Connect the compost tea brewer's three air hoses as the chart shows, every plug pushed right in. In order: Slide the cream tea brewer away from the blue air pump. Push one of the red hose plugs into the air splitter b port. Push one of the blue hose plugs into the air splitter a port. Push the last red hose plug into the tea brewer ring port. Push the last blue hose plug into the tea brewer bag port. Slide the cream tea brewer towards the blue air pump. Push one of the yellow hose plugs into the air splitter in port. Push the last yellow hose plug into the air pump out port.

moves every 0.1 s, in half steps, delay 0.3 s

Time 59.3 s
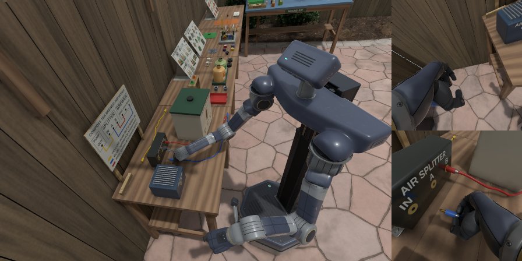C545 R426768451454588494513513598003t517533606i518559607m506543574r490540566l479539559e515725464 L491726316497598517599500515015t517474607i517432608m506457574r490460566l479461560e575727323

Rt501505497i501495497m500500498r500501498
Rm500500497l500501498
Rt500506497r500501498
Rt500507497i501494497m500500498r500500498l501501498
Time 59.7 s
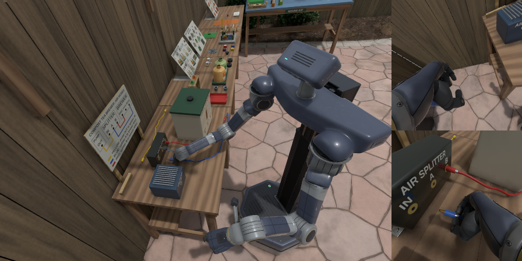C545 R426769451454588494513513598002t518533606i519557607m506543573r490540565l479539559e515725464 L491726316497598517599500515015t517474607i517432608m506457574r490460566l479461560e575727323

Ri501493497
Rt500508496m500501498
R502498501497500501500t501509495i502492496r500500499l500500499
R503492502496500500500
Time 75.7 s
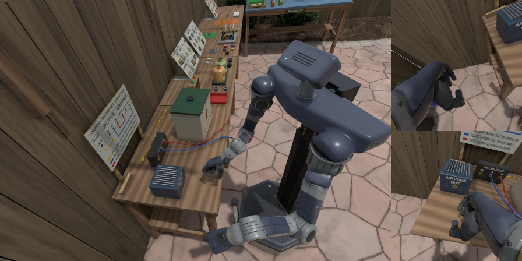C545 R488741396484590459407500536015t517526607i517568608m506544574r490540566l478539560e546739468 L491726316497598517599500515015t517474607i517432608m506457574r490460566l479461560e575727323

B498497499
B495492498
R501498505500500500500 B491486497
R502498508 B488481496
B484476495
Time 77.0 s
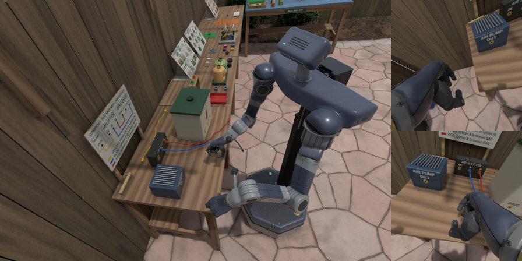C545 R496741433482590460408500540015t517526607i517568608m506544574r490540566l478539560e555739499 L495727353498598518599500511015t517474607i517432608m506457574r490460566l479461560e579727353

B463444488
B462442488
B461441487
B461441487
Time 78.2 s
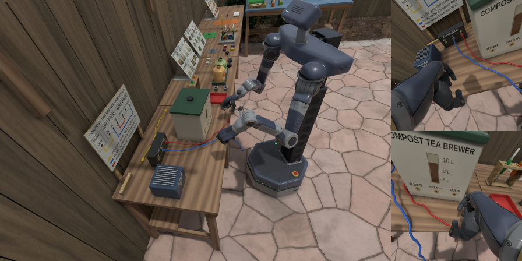C545 R524741531478590462413500550015t517526607i517568608m506544574r490540566l478539560e590739590 L514726452500598517600500499015t517474607i517432608m506457574r490460566l479461560e597727442

B474460492
B477465493
B480470493
B484475494
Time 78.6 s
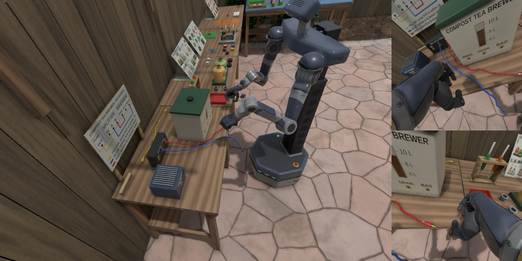C545 R533741557477590463415500553015t517526607i517568608m506544574r490540566l478539560e602739615 L521726479501598517600500496015t517474607i517432608m506457574r490460566l479461560e604727467

B487480496
B490485497
B494490498
hold
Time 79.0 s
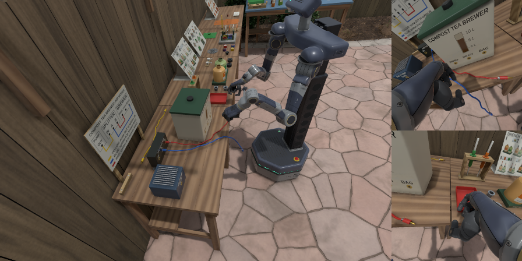C545 R540741574476590463416500554015t517526607i517568608m506544574r490540566l478539560e610739631 L526726495501599517600500494015t517474607i517432608m506457574r490460566l479461560e609727483

hold
hold
hold
hold
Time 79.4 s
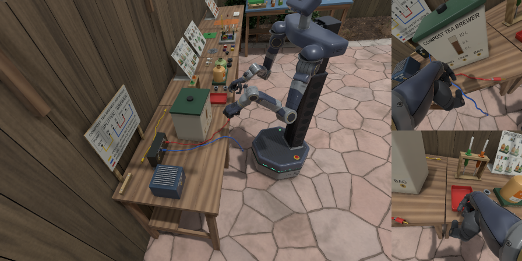C545 R542741578476590463416500555015t517526607i517568608m506544574r490540566l478539560e612739636 L527726499501599517600500494015t517474607i517432608m506457574r490460566l479461560e611727488

hold
hold
hold
hold
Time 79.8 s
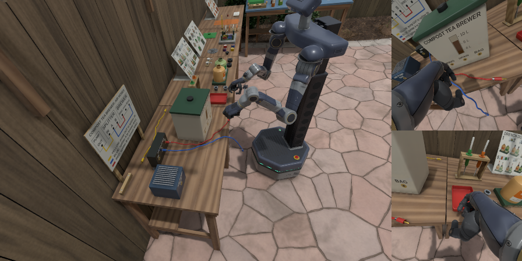C545 R541741577476590463416500555015t517526607i517568608m506544574r490540566l478539560e612739636 L527726499501598517600500494015t517474607i517432608m506457574r490460566l479461560e611727488

L500504507502502501500
L501512514504506500500
L499522525505512499500
L496532533508516498500
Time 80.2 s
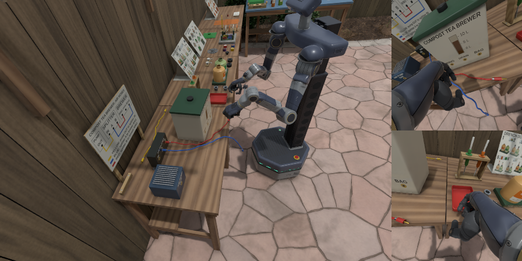C545 R541741577476590463416500555015t517526607i517568608m506544574r490540566l478539560e612739636 L527727499501598518600500494015t517474607i517432608m506457574r490460566l479461560e611727488

L496544542513520498500
L493552550514524499500
L491560560515528498500
L491566565518528494500
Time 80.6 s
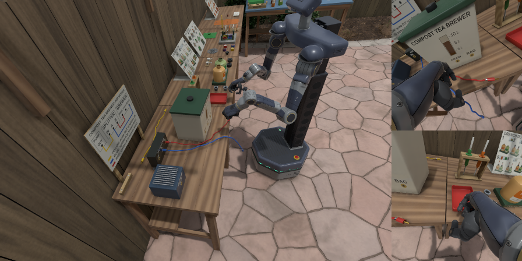C545 R541741577476590463416500555015t517526607i517568608m506544574r490540566l478539560e612739636 L526733505504597523599500484015t517474607i517432608m506457574r490460566l479461560e611728490

L491564560516528493500
L493556554515526495500
L494544545512520496500
L495536535509516496500
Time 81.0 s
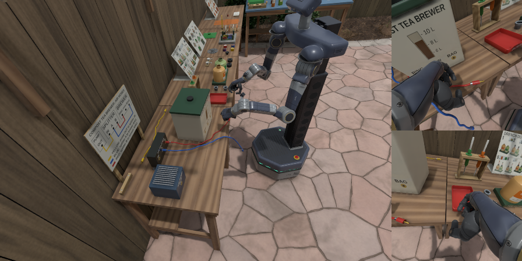C545 R541741577476590463416500555015t517526607i517568608m506544574r490540566l478539560e612739636 L525747518514593533593499463015t517474607i517432608m506457574r490460566l479461560e612730494

L499524525505512499500
L500514516503506499500
L500506507503502499500
L502502504
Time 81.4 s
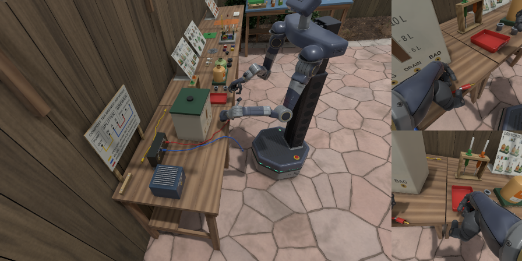C545 R541741577476590463416500555015t517526607i517568608m506544574r490540566l478539560e612739636 L523756528523590538586500449015t517474607i517432608m506457574r490460566l479461560e608729496

hold
hold
L502508501
L502518501497500501500
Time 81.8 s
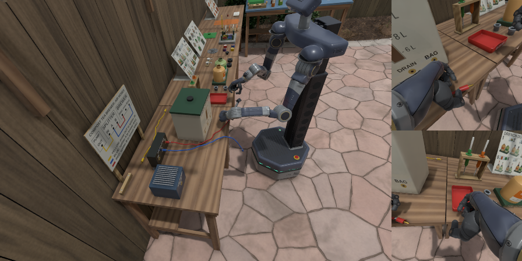C545 R541741577476590463416500555015t517526607i517568608m506544574r490540566l478539560e612739636 L523758529524589539585500447015t517474607i517432608m506457574r490460566l479461560e607729497

L503530502
L503538502
L503536502499500502500
L503528499
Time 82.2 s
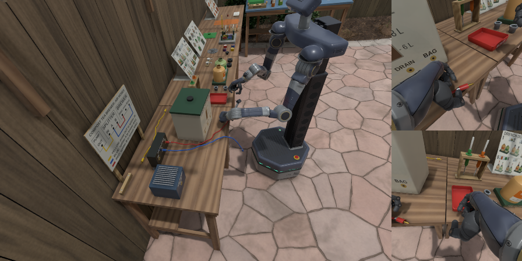C545 R541741577476590463416500555015t517526607i517568608m506544574r490540566l478539560e612739636 L523761529524589538585500447015t517474607i517432608m506457574r490460566l479461560e608730497

L503518499
L502510501
L502504501
hold
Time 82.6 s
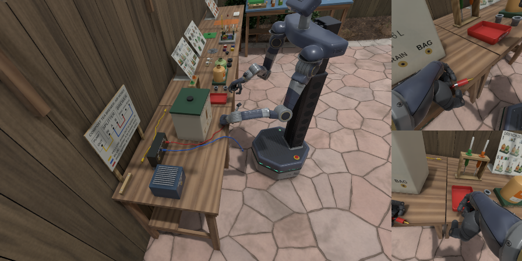C545 R541741577476590463416500555015t517526607i517568608m506544574r490540566l478539560e612739636 L523768529523590538585500447015t517474607i517432608m506457574r490460566l479461560e609731498

hold
hold
Lt500496500i500504501
hold
Lt500496499i500504500
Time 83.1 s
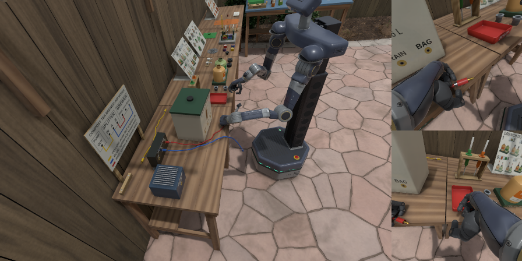C545 R541741577476590463416500555015t517526607i517568608m506544574r490540566l478539560e612739636 L523769530523590538585501447014t517474607i518433607m506457574r490460566l479461560e609731499

Lt500501499i500505500
L502504501
Li501504500
Li501504501
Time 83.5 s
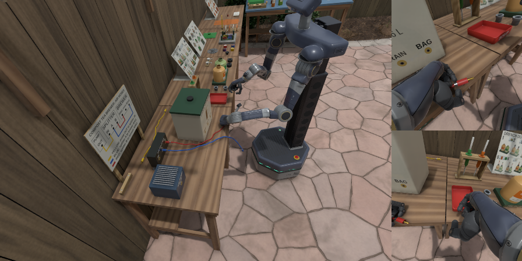C545 R541741577476590463416500555015t517526607i517568608m506544574r490540566l478539560e612739636 L523769530523590538585501447011t517472607i518436607m506457574r490460566l479461560e609731499

Li500504501
Li500504501
Li500504501
Li501504501
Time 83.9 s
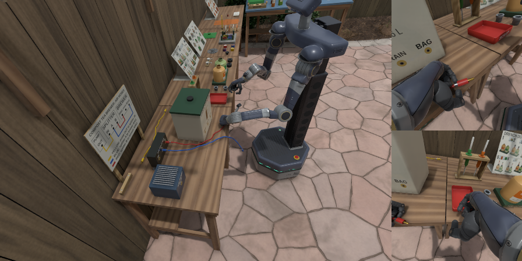C545 R541741577476590463416500555015t517526607i517568608m506544574r490540566l478539560e612739636 L523769530523590538585501448010t517474607i519441607m506457574r490460566l479461560e609731499

Li500504501
Li500504500
Li500504500
Lt500499500i500501500
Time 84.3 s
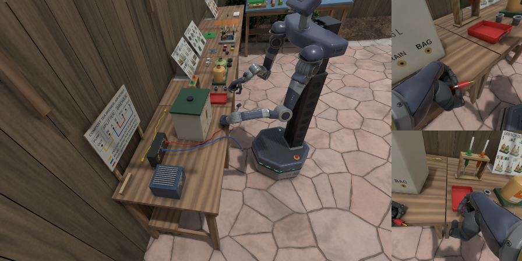C545 R541741577476590463416500555015t517526607i517568608m506544574r490540566l478539560e612739636 L523769530523590538585501448008t517474607i519446608m506457574r490460566l479461560e609731499

Lt501490496i502507495m500500499r500500498l500500499
Lt502480492i503514490m500500497r500500497l501500497
Lt502475487i503519485
Lt502476486i502521483m500500497r500500497l501499497
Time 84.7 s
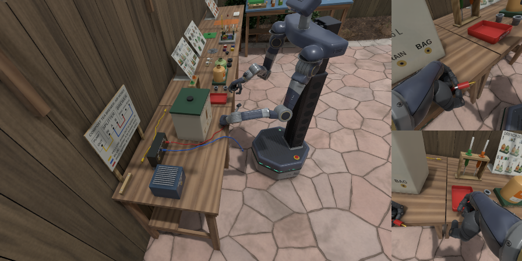C545 R541741577476590463416500555015t517526607i517568608m506544574r490540566l478539560e612739636 L523769530523590538585500447007t517474607i519448607m506457574r490460566l479461560e609731499

Lt503476485i504522483m500500497r500500497l501500497
Lt503476484i505522482m500500497
Li505523481m500500497r500500497l500500498
Lt503475483m500500497l500500498
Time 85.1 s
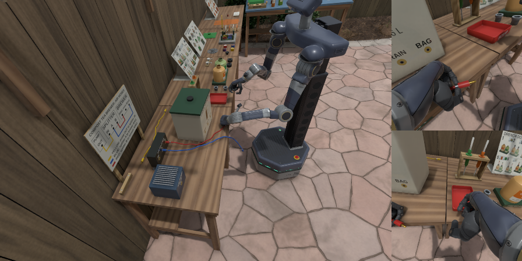C545 R542741577476590463416500555015t517526607i517568608m506544574r490540566l478539560e612739636 L524769529523590538585500447001t517468607i519448608m506457571r490460562l479460556e609731499

L496502502
L495496504500498500500i506524479m500500497r499499498l500499498
L495486504500496500500
L495472504500496500500t504475482m500499498r500499498
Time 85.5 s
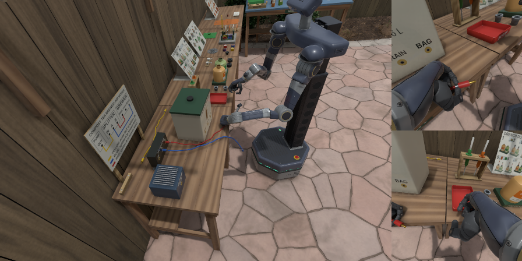C545 R542741577476590463416500555015t517526607i517568608m506544574r490540566l478539560e612739636 L524769529523590538585500447000t517468608i519448608m506456567r491460559l479461553e609731498

L495460501500492500500t503474481m500499498r500499498l500499499
L499462497500488500500t503476483i506524480
L499466490500482500500t503481487i505520484m500499498l500499499
L495472485501476498500t502485490i504517488m500499498r500499498l500499499e510502495
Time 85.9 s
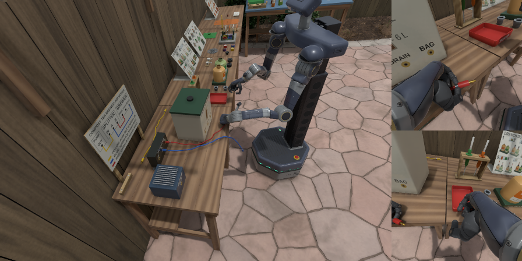C545 R541741577476590463416500555015t517526607i517568608m506544574r490540566l478539560e612739636 L523765529522590539586500450000t517467608i519448609m506456564r490459557l479460552e609731499

L491482480503472499500t501488492i503515490m500499499r500499499
L488490477503468499500r500498499
L486496473503464499500m500500501
L486498473502464501500
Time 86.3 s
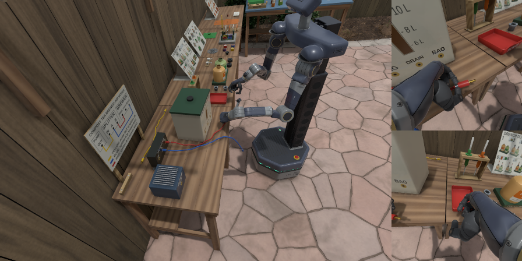C545 R541741577476590463416500555015t517526607i517568608m506544574r490540566l478539560e612739636 L522759527516589542593500464001t517467608i519448609m506455561r490458555l478458550e611732498

L488496474502464501500
L488496474503464499500
L488496474503464499500
L487498476502464501500
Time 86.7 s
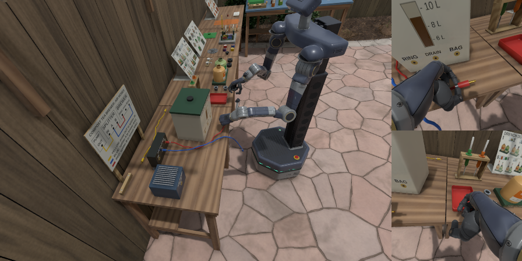C545 R541741577476590463416500555015t517526607i517568608m506544574r490540566l478539560e612739636 L518758521504588547600500490001t517468608i519448609m506454562r490456555l478458550e615734500

L487498476502464501500
L488498474502464501500
L488498474502464501500
L488498474502464501500
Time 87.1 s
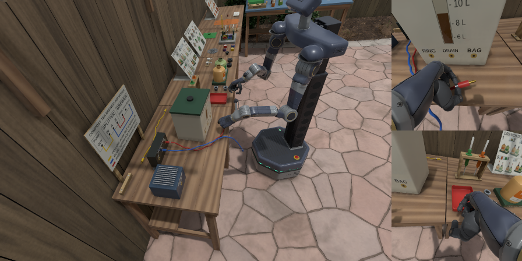C545 R541741577476590463416500555015t517526607i517568608m506544574r490540566l478539560e612739636 L514757515491587548598500518001t517468608i519448609m506454562r490456555l478458550e619736503

L487500476502464501500
L487500476502464501500
L488500474502464501500
L487500476501462503500
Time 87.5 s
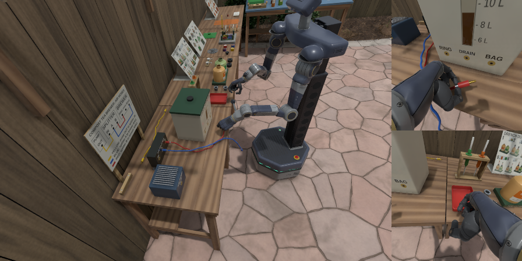C545 R541741577476590463416500555015t517526607i517568608m506544574r490540566l478539560e612739636 L510757509477586546589500545001t517467608i519448609m506454562r490456555l478458550e620737505

L487500476501462503500
L486500473501464503500
L486500473502464501500
L487500476503464502500
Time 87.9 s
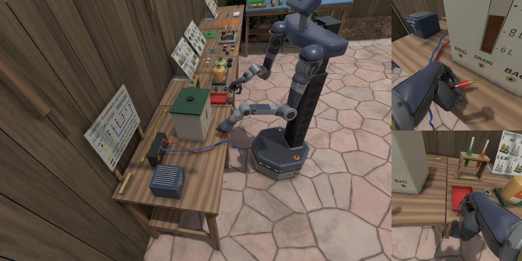C545 R541741577476590463416500555015t517526607i517568608m506544574r490540566l478539560e612739636 L507758503464585538573500568001t517467608i519448609m506454562r490456555l478458550e620737507

L487498476502464504500
L488500477501464503500
L489500479499468502500
L490498482499474502500
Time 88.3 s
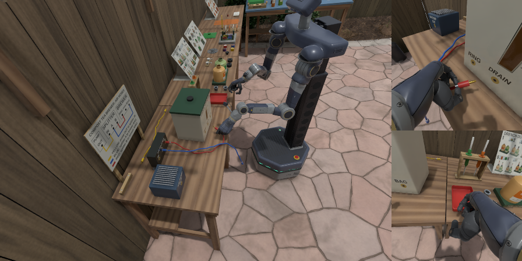C545 R541741577476590463416500555015t517526607i517568608m506544574r490540566l478539560e612739636 L503758496454584529552500585001t517467608i519448609m506454562r490456555l478458550e617737509

L494500487500480500500
L496498491500486500500e488494493
L499498495500492500500
hold
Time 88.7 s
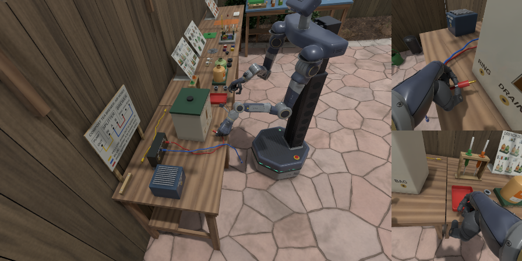C545 R541741577476590463416500555015t517526607i517568608m506544574r490540566l478539560e612739636 L500758492447583517532500595001t517467608i519448609m506454562r490456555l478458550e613735510

hold
hold
hold
hold
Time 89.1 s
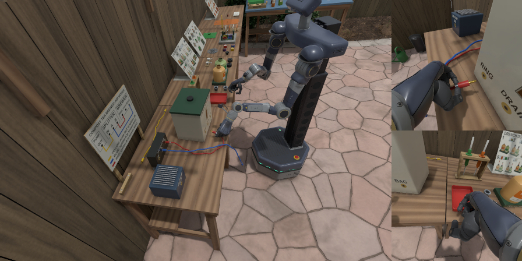C545 R541741577476590463416500555015t517526607i517568608m506544574r490540566l478539560e612739636 L499758490446583515527500596001t517467608i519448609m506454562r490456555l478458550e611734509

hold
hold
hold
L496500500
